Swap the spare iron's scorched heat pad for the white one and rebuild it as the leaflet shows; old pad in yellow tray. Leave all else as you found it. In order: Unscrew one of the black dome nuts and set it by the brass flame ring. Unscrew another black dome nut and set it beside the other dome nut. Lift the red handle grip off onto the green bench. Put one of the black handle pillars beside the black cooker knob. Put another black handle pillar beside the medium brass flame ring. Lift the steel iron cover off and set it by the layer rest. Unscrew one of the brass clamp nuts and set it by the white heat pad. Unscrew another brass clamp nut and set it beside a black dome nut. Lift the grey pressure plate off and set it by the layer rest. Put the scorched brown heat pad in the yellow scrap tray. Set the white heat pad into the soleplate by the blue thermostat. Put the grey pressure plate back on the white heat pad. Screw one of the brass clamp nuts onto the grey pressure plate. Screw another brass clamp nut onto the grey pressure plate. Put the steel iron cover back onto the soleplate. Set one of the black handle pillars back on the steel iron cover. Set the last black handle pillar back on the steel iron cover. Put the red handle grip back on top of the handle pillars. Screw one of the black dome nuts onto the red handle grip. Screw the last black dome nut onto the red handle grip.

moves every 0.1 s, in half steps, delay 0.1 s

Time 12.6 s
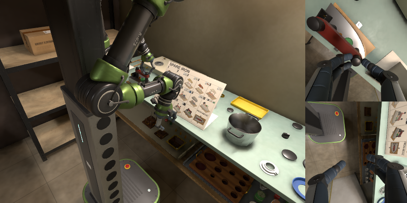C536 R525653417522595522567469568050t500466646i512532647m488532647e467574356 L496658560499600500595501469021t500521645i512483646m488482646e440598491

L500498498498612500500t500496500i500504500m500504500
L500498498498568500500t500501500
Lt500501500m500504500
Lt500497499i500501499m500502499
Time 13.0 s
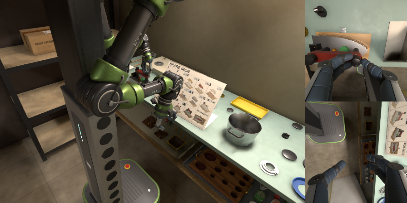C536 R525653417522595522567469568050t500466646i512532647m488532647e467574356 L496658560500600500561500421019t500521645i512485646m488484647e444596499

L498500498500474500500t500489497i500506498m500506498
L500500498500430500500t500483494i500510496m500511496
L500498500500390500500t500483493i500512495m500512495
L500498500500370500500m500513495
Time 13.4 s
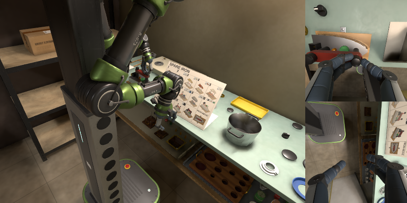C536 R525653417522595522567469568050t500466646i512532647m488532647e467574356 L496658560500600500571500430017t500519645i512485646m488485646e443597497

L498498500500364500500t500485494i500512496
L498498500502364500500
L498498500502366500500
L498498500502370498500
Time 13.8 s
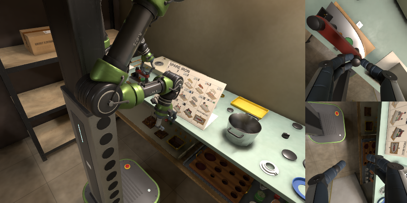C536 R525653417522595522567469568050t500466646i512532647m488532647e467574356 L496658560499600499599501512015t500518644i512486646m488485646e436598483

L500498502502390498500t500491497i500507497m500508497
L500498502502430498500t500498500i500501500m500501500
L500498500502482498500t500501500i500499500m500499500
L500498500502542500500t500502500i500498500m500498500
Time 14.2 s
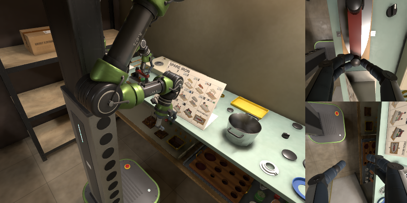C536 R525653417522595522567469568050t500466646i512532647m488532647e467574356 L496658560500600499577501563016t500518645i512485646m488484646e433598479

L500500498500588500500
L500500500500616500500
L502500500500630500500
L502498498500636498500
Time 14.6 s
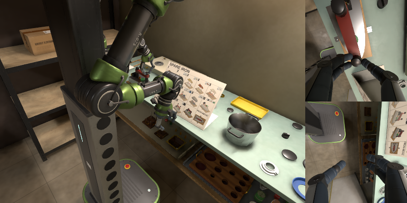C536 R525653417522595522567469568050t500466646i512532647m488532647e467574356 L496658560499600500598501520021t500521645i512483646m488482646e436598484

L502498498500638498500
L500498498498638498500
L500498500498632500500t500498500i500503500m500504500
L500498500498592500500t500497501i500504500m500505500
